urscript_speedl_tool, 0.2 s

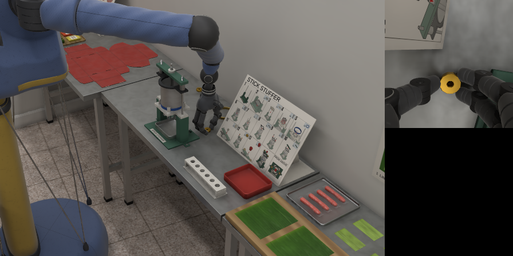R 81 1308 1961, 0 100 0, -78 0 -63, 22, tips 0 -23 176, 15 21 178, -15 21 178. Base. Camera 1330, 1 56 83, 100 -1 0

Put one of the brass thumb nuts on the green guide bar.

speedl(in_tool([0.000, 0.000, 0.000, 0.00, 0.00, 0.00]), a=5)
rq_move(245)
set_thumb([0.000, 0.009, -0.003])
set_index([0.000, -0.012, -0.004])
set_middle([0.000, -0.012, -0.004])
set_base([0.000, 0.000, 0.00])
